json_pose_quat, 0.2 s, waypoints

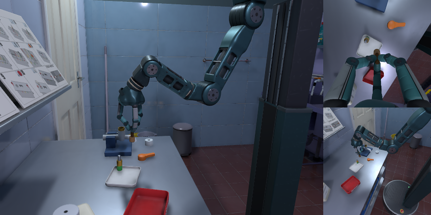R 527 135 180, 0 0 -100, -99 14 0, 5, tips 0 -10 151, 9 5 152, -10 6 152. Base. Camera 438 945 458, -3 -97 -24, -100 2 1
{"arm": {"position": [0.527, 0.135, 0.180], "rotation": [0.001, 0.657, -0.754, 0.001], "gripper": 0.005, "thumb": [0.000, -0.010, 0.151], "index": [0.009, 0.005, 0.152], "middle": [-0.010, 0.006, 0.152]}, "base": [0.000, 0.000, 0.000]}

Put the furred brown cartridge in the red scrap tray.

{"arm": {"position": [0.509, 0.187, 0.173], "rotation": [0.000, 0.692, -0.721, 0.000], "gripper": 0.014, "thumb": [0.000, 0.008, 0.140], "index": [-0.018, -0.010, 0.131], "middle": [0.016, -0.008, 0.131]}}
